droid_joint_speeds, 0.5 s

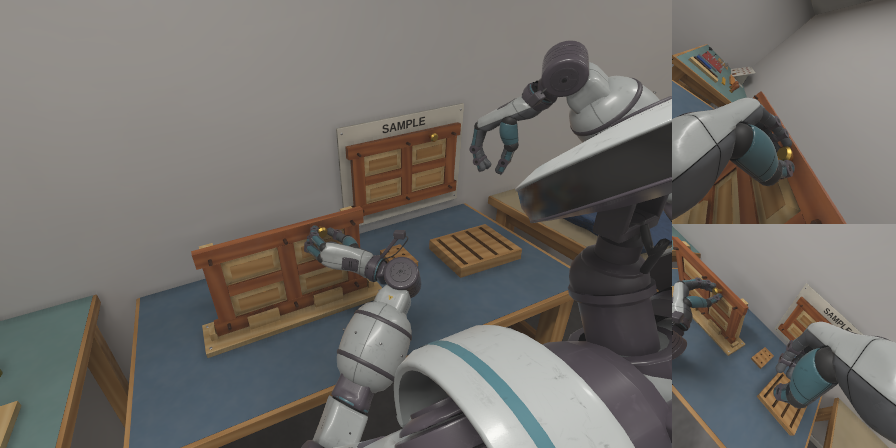R joints 96 58 -30 121 78 -102 32, 626 -284 1236, 0 0 -100, 95 31 -1, 20, tips 21 38 154, 34 78 155, 9 78 155. L joints 57 16 -43 114 -60 -90 141, 779 117 1076, 100 1 0, 1 -99 -16, 22, tips 22 -37 153, 34 -80 155, 8 -80 154. Torso joints 430. Base. Camera -65 370 1610, 82 -28 -50, -37 -93 -9

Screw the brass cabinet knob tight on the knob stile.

[0.00, 0.00, 0.00, 0.00, 0.00, 0.00, 0.00, 0.83, 0.000, 0.000, 0.000, 0.000, 0.000, 0.000, 0.000, 0.000, 0.000, 0.23, 0.67, -0.50, -0.02, -0.45, 0.58, -0.90, 0.94, 0.000, 0.000, 0.000, 0.000, 0.000, 0.000, 0.000, 0.000, 0.000, -0.001, 0.000, 0.000, 0.000]
